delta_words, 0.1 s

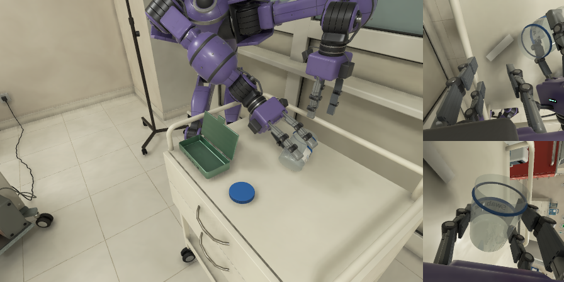R 227 450 551, 58 52 -63, 7 -80 -59, 69. L 306 374 661, 0 100 0, -78 0 -62, 50. Camera 1259, -3 59 81, 100 4 0

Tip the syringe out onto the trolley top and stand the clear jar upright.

R left 10 down 1 near 2 tipaway 10 cw 13 tipright 8 close 10 L right 0
